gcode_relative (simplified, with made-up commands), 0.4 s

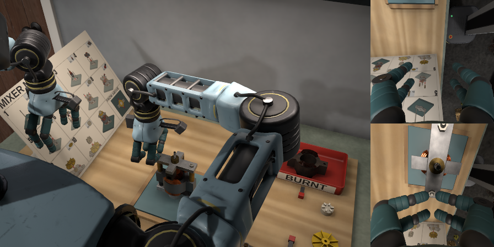R 456 -18 142, 0 0 -100, -100 -10 0, 9, tips 19 -12 108, 19 13 108, -19 11 109, -19 -11 109. L 391 194 215, 1 -1 -100, -100 6 -1, 74, tips 18 45 131, 19 -45 131, -19 -45 131, -19 45 131. Base. Camera -116 -324 780, 72 27 -64, 34 -94 -1

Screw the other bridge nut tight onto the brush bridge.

T1 G91 G1 X-10.7 Y-8.2 Z0.1 A0.1 B-0.1 C41.5 S9.7
T1 M100 (thumb) 0.0 -0.9 1.1
T1 M100 (index) 0.0 -0.1 1.1
T1 M100 (middle) 0.0 1.2 0.1
T1 M100 (ring) 0.0 -1.0 0.5
T2 G91 G1 X0.0 Y0.0 Z0.0 A0.0 B0.0 C0.0 S74.6
